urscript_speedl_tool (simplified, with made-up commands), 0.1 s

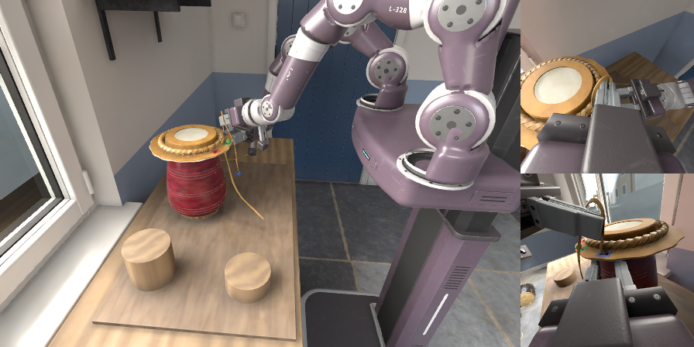R -104 387 810, -56 -3 -83, -83 0 56, 28. L -99 322 808, -65 41 64, 74 13 66, 3. Base. Camera 616, 1 53 85, 100 -2 0

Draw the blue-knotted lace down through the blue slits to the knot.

right: speedl(in_tool([0.000, 0.000, 0.000, 0.00, 0.00, 0.00]), a=5)
right: rq_move(179)
left: speedl(in_tool([-0.035, 0.014, 0.025, 0.00, 0.00, 0.00]), a=5)
left: rq_move(254)
set_base([0.000, 0.000, 0.00])
